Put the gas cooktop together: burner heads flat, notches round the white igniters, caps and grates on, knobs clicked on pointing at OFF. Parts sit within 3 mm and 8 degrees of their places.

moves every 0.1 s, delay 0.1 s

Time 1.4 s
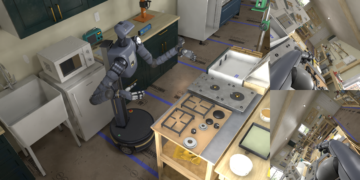C539 R479765575587493549549501413096t515488623i521606624m504606625r487607622l472604602e380820617 L589786698474493404403499526096t515512623i521394624m504394625r487393622l472396602e513837761

hold
R500497500 L500497500
R500490500e500491500 L500490500e500491500
R500482500e500482500 L500482500e500482500
R500478500e500478500 L500477500e500478500
R499478500e500478500 L500478501e500479500
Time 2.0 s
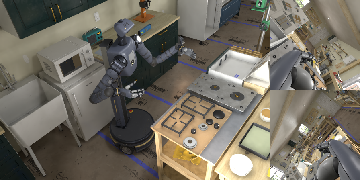C539 R479759575587493549549501413096t515488623i521606624m504606625r487607622l472604602e380816616 L589781698474493404403499526096t515512623i521394624m504394625r487393622l472396602e513833761

R500481500e500480501 L500481500e499480500
R500488500e500486503 L500488500e498485500
hold
R500499500
hold
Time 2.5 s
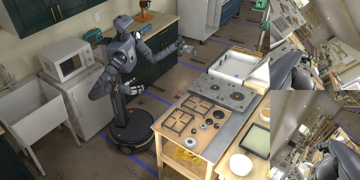C539 R479753575587493549549501413096t515488623i521606624m504606625r487607622l472604602e380807617 L589774698474493404403499526096t515512623i521394624m504394625r487393622l472396602e513824761

hold
hold
B500500498
B500500492
B500500481
B500500470
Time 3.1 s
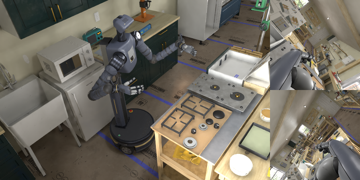C539 R478752575587493548549501413096t515488623i521606624m504606625r487607622l472604602e379807617 L589774697474493404404499527096t515512623i521394624m504394625r487393622l472396602e513824761

R498500499 L499499498 B500500460
B500500451
B500500442
R499500500 L500500499 B500500436
B500500431
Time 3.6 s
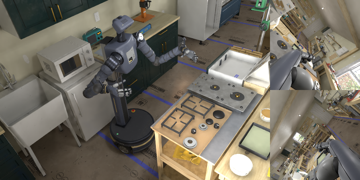C539 R456752570594493534534501406096t515488623i521606624m504606625r487607622l472604602e366807628 L586774672458493409409499542096t515512623i521394624m504394625r487393622l472396602e521824747

B500500426
B500500423
B500500422
B500500423
B500500425
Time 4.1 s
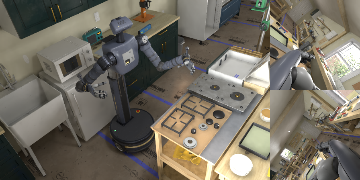C539 R416752570600493506506501400096t515488623i521606624m504606625r487607622l472604602e346807651 L570774630434493425425499566096t515512623i521394624m504394625r487393622l472396602e530824721

B500500428
B500500433
B500500440
B500500448
B500500457
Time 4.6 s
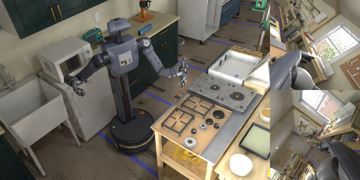C539 R381752580598493479479501402096t515488623i521606624m504606625r487607622l472604602e335807677 L545774598417493445445499584096t515512623i521394624m504394625r487393622l472396602e530824696

R501500500 L501500501 B500500466
B500500476
L501500501 B500500487
R502499499 L502500501 B503500496
B511500500
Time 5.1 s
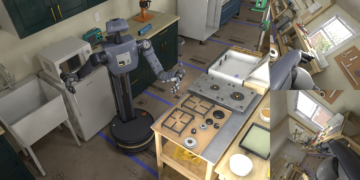C539 R367752587594493468468501405096t515488623i521606624m504606625r487607622l472604602e333807689 L532774586411493455455499589096t515512623i521394624m504394625r487393622l472396602e529824685

B524500501
B537500501
B547500501
B555500500
B560500500
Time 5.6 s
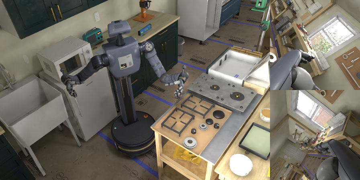C539 R373752573594493468468501405096t515488623i521606624m504606625r487607622l472604602e338807675 L538773572411493455455499589096t515512623i521394624m504394625r487393622l472396602e535824671

B561500500
R500500500 L500500500 B559500500
B555500500
B548500500
B538500500
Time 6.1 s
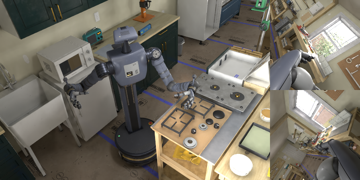C539 R386752542594493468468501405096t515488623i521606624m504606625r487607622l472604602e351807644 L551774542411493455455499589096t515512623i521394624m504394625r487393622l472396602e548824641

B525500500
B512500500
B503500507
B499500519
B499500529
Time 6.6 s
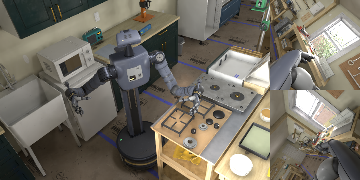C539 R391752531595493468468501405096t515488623i521606624m504606625r487607622l472604602e356807633 L557774531411493455455499589096t515512623i521394624m504394625r487393622l472396602e553824631

L502501500 B500500525
hold
L499500499
hold
hold
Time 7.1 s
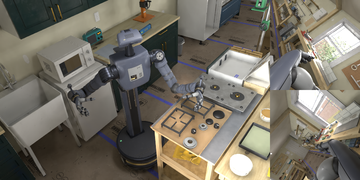C539 R400752527596493475475501403096t515488623i521606624m504606625r487607622l472604602e357807626 L564774538414493449449499586096t515512623i521394624m504394625r487393622l472396602e554824637

hold
hold
hold
Li499500500m500510500r500504501
Li497500500m500534493r500524499l501512505
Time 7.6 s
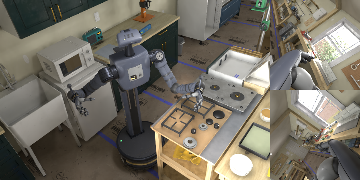C539 R399752527596493474474501403096t515488623i521606624m504606625r487607622l472604602e357807626 L564774538414493449449499586096t515512623i521394624m504394625r487393622l472396602e553824637

Li495500500m501554471r501557481l504543504
Li495500500m502547457r502558455l507562480
Lm501524463r503535451l505547456
Lr501509470l502519458
Lm501502493l500501480
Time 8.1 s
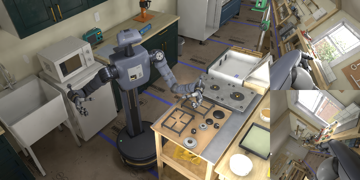C539 R399752527596493474474501403096t515488623i521606624m504606625r487607622l472604602e357807626 L564774538414493449449499586072t515512623i515395624m506455584r490460580l478460583e553824637

Lm501500495r500500495l501499493
Lr500499496l500499497
Lm500500498l501500498
Ll500500499
Lr500500499
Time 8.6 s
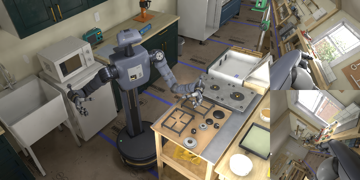C539 R399752527596493474474501403096t515488623i521606624m504606625r487607622l472604602e357807626 L564774538414493449449499586072t515512623i515395624m506456574r490460566l478461560e553824637

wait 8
L502504502501499498500
L505509504503498496500
L509514508505497494500
L512519510506495492500
L515524512508494490500
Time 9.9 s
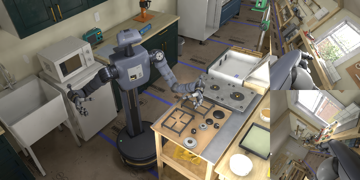C539 R399752527596493474474501403096t515488623i521606624m504606625r487607622l472604602e357807626 L566777540415500447447498585072t515512623i515395624m506456574r490460566l478461560e555824640

L517528514510493488500
L518530515510493488500
L518530515511493488500
L518530514511493488500
L518530514511493488500
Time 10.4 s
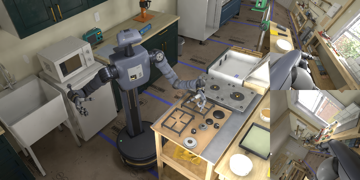C539 R399752527596493474474501403096t515488623i521606624m504606625r487607622l472604602e357807626 L576794547426527439436497576072t515512623i515395624m506456574r490460566l478461560e559824652

L518530514512493488500
L517531514512493488500
L517531514512493489500
L517530513512492489500
L517530513512492489500e498501510
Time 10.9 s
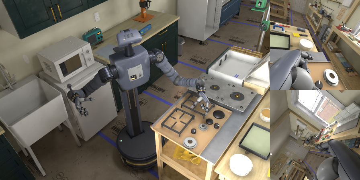C539 R399752527596493474474501403096t515488623i521606624m504606625r487607622l472604602e357807626 L587812554444556439425497566072t515512623i515395624m506456574r490460566l478461560e562823663

L516530513512493490500
L515526511511494491500
L513522509509495492500
L509517507507496495500
L506511504505497497500
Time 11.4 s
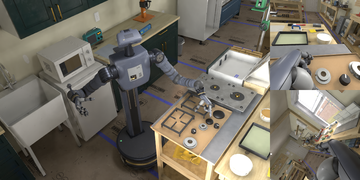C539 R399752527596493474474501403096t515488623i521606624m504606625r487607622l472604602e357807626 L596828561464576447417500556072t515512623i515395624m506456574r490460566l478461560e561824668

L503505502
hold
L500499500500500499500
hold
hold
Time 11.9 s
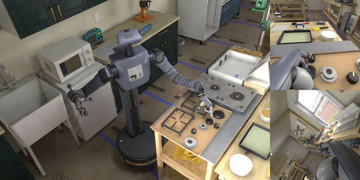C539 R399752527596493474474501403096t515488623i521606624m504606625r487607622l472604602e357807626 L598831562468580449416500554072t515512623i515395624m506456574r490460566l478461560e561824668

hold
L498505494t500498500i500504501
L497511488t500495502i500509502
L496517481t500494501
L494523476t500490502i500508502
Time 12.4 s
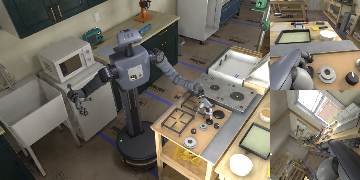C539 R399752528596493474474501403096t515488623i521606624m504606625r487607622l472604602e357807626 L597834558468580449416500554065t515509624i515401625m506456574r490460566l478461560e560824666

L493524477t501472503i501526502m500500498r500500498l501500498
L493523481500499500500t500495501i500505501m500500499r501500500l501500500
L495518487t500479500i501520499m500500498r500500498l500500498
L497512493500500500500t499512498i499485498m500500501r500500501l500500501
L498507498t500496500i500504500m500500499r500500499l500500499
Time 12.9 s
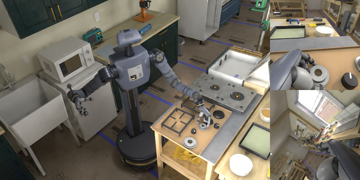C539 R399752527596493474474501403096t515488623i521606624m504606625r487607622l472604602e357807626 L594846548468580449415500553032t515486627i516422627m506456573r490460565l479461558e556827658

L499502500t500516498i500483498m500500502r500500501l500500501
Lr500500501
Li500489498
Li500497499
L502494502
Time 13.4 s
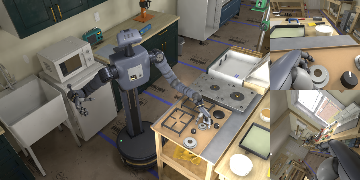C539 R399752527596493474474501403096t515488623i521606624m504606625r487607622l472604602e357807626 L593847548468580449416500554058t515503625i515403625m506456575r490460566l478461559e555827657

L503487505
L505480512
L506477518
L508476523
L508479524
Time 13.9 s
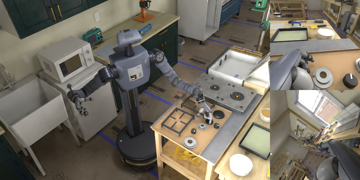C539 R399752527596493474474501403096t515488623i521606624m504606625r487607622l472604602e357807626 L596838554468580449415500553058t515503625i515404625m506456575r490460566l478461559e558826661

L506484519
L504489513
L502495506
hold
hold
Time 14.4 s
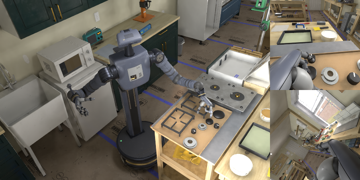C539 R399752527596493474474501403096t515488623i521606624m504606625r487607622l472604602e357807626 L598831562468580449415500553058t515503625i515404625m506456575r490460566l478461559e561824667

L498505495
L495510489
L492517482
L490522478
L491524478
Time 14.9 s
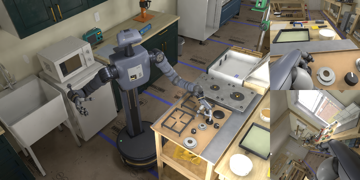C539 R399752528596493474474501403096t515488623i521606624m504606625r487607622l472604602e357807626 L596837556468580449416500554058t515503625i515404625m506456575r490460566l478461559e559825664

L492522482
L493518488
L496512494
L498506497
hold
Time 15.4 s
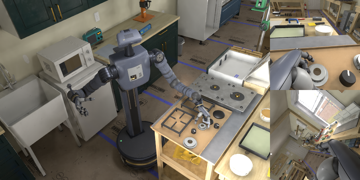C539 R399752527596493474474501403096t515488623i521606624m504606625r487607622l472604602e357807626 L592847548468580449416500554058t515503625i515404625m506456575r490460566l478461559e555828658

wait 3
Lt500497500i500505500
Lt500496500i500506500
Lt500496500i500506500
Lt500496500i500506500
Lt500497500i500506500
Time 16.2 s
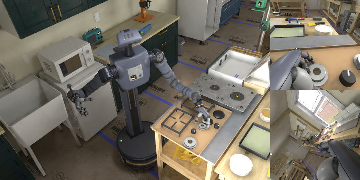C539 R399752527596493474474501403096t515488623i521606624m504606625r487607622l472604602e357807626 L592847548468580449416500554051t515499625i515410625m506456575r490460566l478461559e554828658

Lt500497500i500506500
Lt500497500i500506500
Lt500497500i500506500
Lt500497500i500505500
Lt500497500i500505500
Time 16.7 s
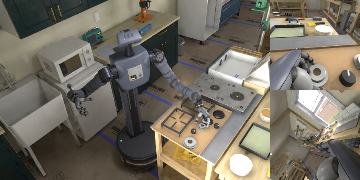C539 R399752527596493474474501403096t515488623i521606624m504606625r487607622l472604602e357807626 L592847548468580449416500554042t515495625i515418625m506456575r490460566l478461559e554828658

Lt500497500i500505500
Lt500497500i500501500
Lt500497500i500499500
Lt500496500
Lt500496500
Lt500496500
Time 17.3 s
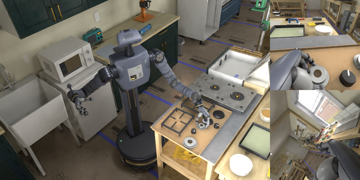C539 R399752527596493474474501403096t515488623i521606624m504606625r487607622l472604602e357807626 L592847548468580449416500554035t515489625i516422625m506456575r490460566l478461559e554828658

Lt500495500
hold
Lt499495500
hold
Lt499500500
Lt500495499i500508499m500500499r500500499l501500499
Lt500489498i501514498m500500497r500500497l501500497
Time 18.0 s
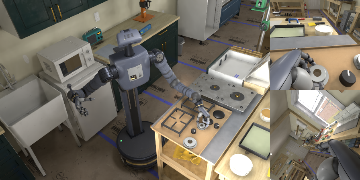C539 R399752527596493474474501403096t515488623i521606624m504606625r487607622l472604602e357807626 L592847548468580449416500554030t516483625i515420625m506456575r490460566l478461559e554828658

Lt500484497i501517498
Lm500500497r500500497l501500497
Lm500500497r500500497
Lm500500497r500500497l500500498
Lt501484497m500500497r500500497l500500498
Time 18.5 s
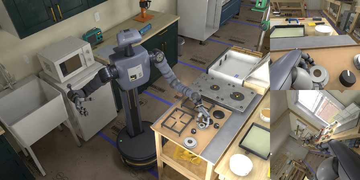C539 R399752528596493474474501403096t515488623i521606624m504606625r487607622l472604602e357807626 L592847548468580449416500554029t515483624i515421626m506456570r490460562l479461556e554828658

hold
L500500500m500500497r500499497l500499498
L500494500
L501486501500499500500m500500497
L503476507500496500500r499499499l500499499
L505471515500493500500
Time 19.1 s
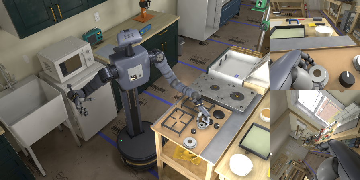C539 R399752527596493474474501403096t515488623i521606624m504606625r487607622l472604602e357807626 L592844549468580449415500553029t515483624i515421626m506456565r491459557l479460552e555827658

L509473528500488500500m500499498r500499499l500499499
L512477537500484501500
L513484541500482501500
L513489542500482500500r499499499
L513491542500481500500
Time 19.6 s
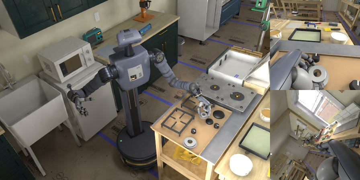C539 R399752528596493474474501403096t515488623i521606624m504606625r487607622l472604602e357807626 L598831564481580443405500531030t515483624i515421626m506455562r490458556l478459551e552829665

L513491542500481500500
L513493542501481500500
L513494542501481500500
L513495542500481500500
L514496541500481500500e487501510
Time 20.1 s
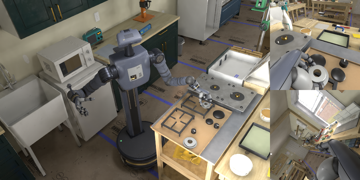C539 R399752527596493474474501403096t515488623i521606624m504606625r487607622l472604602e357807626 L607826587503580440400500495030t515483624i515421626m506455562r489457556l478459551e543831673

L514497541500481500500e489501508
L514498541501481500500e489502506
L513499541501481500500e490502504
L513499540500481500500e491502503
L513499540500481500500
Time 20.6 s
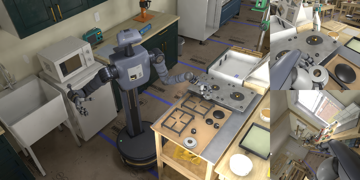C539 R399752527596493474474501403096t515488623i521606624m504606625r487607622l472604602e357807626 L616825610524580445408500460030t515483624i515421626m506455562r489457556l478459551e537832678

L514500541500481500500
L514502540500481500500
L514502540501481500500
L514501540501481500500e501499500
L513502539500482500500e503499501
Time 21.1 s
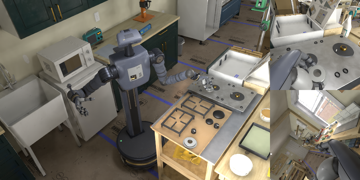C539 R399752527596493474474501403096t515488623i521606624m504606625r487607622l472604602e357807626 L624825633542580457429500430030t515483624i515421626m506455562r489457556l478459551e533833677

L512502535500484500500e503500499
L511501529500486500500e505500497
L508501521501489500500
L505501514501493500500
L502500507500496500500
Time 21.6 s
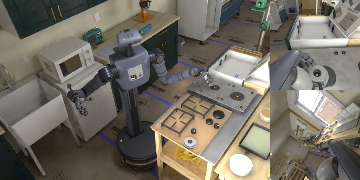C539 R399752528596493474474501403096t515488623i521606624m504606625r487607622l472604602e357807626 L631826651552580471451500413030t515483624i515421626m506455562r489457556l478459551e535833677

hold
hold
L500500500
L501500500
L505502497
L511504493
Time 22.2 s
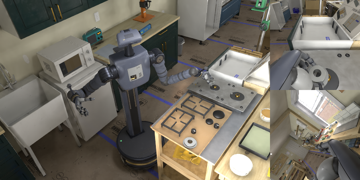C539 R399752527596493474474501403096t515488623i521606624m504606625r487607622l472604602e357807626 L632826653553580472454500411030t515483624i515421626m506455562r489457556l478459551e536833676

L517507490501500499500
L520511488
L514516492500501499500
L506517496e496500502
L500516499e494501504
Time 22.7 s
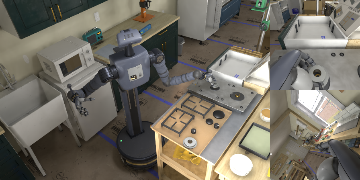C539 R399752527596493474474501403096t515488623i521606624m504606625r487607622l472604602e357807626 L640831648554579473454501411030t515483624i515421626m506455562r489457556l478459551e539832672

L499512500
L499506500
L500502500
hold
hold
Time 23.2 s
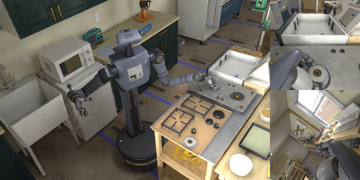C539 R399752527596493474474501403096t515488623i521606624m504606625r487607622l472604602e357807626 L640836648555579472454501411030t516483624i515421626m506455562r489457556l478459551e537833674

Lt500485497
Lt500491499i501511499m500500503r500501502l500500501
Lt499501500i500501500m500501506r500502506l501501503
Lt499509500i500493500m500503509l501502507
Lt499510500i500492500m500501508
Lt499510500i500491500m500499506r500500502
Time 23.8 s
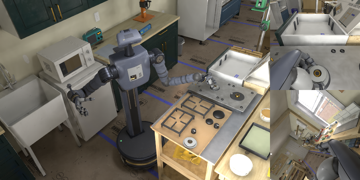C539 R399752527596493474474501403096t515488623i521606624m504606625r487607622l472604602e357807626 L640836648555579472454501411034t516487625i515418626m506458570r490460561l479460556e537833674

Lt499507499i500497499r500500502l500500502
Lt500501500
Li500501500r500500502
Lt500498500r500500502
hold
Lt500499500r500500501
hold
L499499500t500505500i500495500
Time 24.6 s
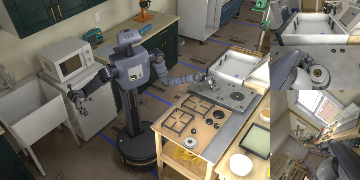C539 R399752527596493474474501403096t515488623i521606624m504606625r487607622l472604602e357807626 L640836648554579472454501411043t515493624i515413626m506456575r490460565l478461559e537833673

L498494501t500513500i500487500
L495488502t500518499i500482498
L490480498500501500500
L483475491500503500500
L477478477500506500500e498500498
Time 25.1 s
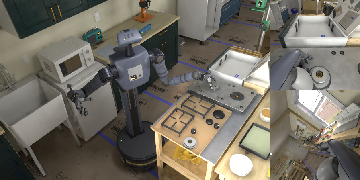C539 R399752528596493474474501403096t515488623i521606624m504606625r487607622l472604602e357807626 L637830647554579472453501412071t515511623i515395624m506456575r490460566l478461559e538833673

L473483465500509500500e496501496
L472490459499511500500e493503492
L472494456499511500500e493503491
L473497454500511500500e502500500
L473498455500511500500e504499501
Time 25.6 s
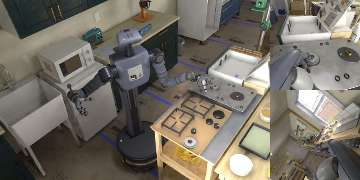C539 R399752527596493474474501403096t515488623i521606624m504606625r487607622l472604602e357807626 L621823627548579462438501422072t515512623i515394624m506456575r490460566l478461559e535834670

L474499456499511500500e500501492
L474499454499512500500e497502486
L473501454499512500500e501501488
L473501454499511500500e508499492
L474502455499511500500e508499489
